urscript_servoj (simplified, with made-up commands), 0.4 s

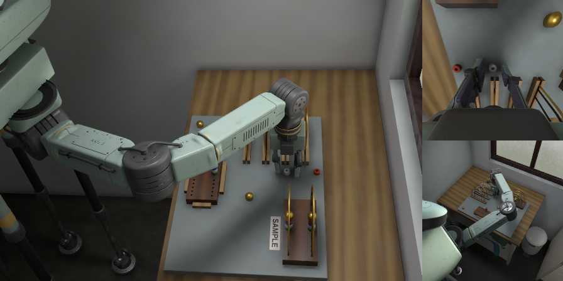R joints 16 102 -97 84 -77 84 -42, 745 256 45, 0 0 -100, -94 -33 0, 34. Torso joints 554. Base. Camera 1046 -574 1126, -36 57 -74, 90 43 -10
servoj([0.2742, 1.7877, -1.6957, 1.4738, -1.3396, 1.4704, -0.7346])
rq_move(182)
set_torso([0.554])
set_base([0.000, 0.000, 0.0000])

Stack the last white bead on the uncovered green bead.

servoj([0.2760, 1.7790, -1.7028, 1.4801, -1.3478, 1.4613, -0.7307])
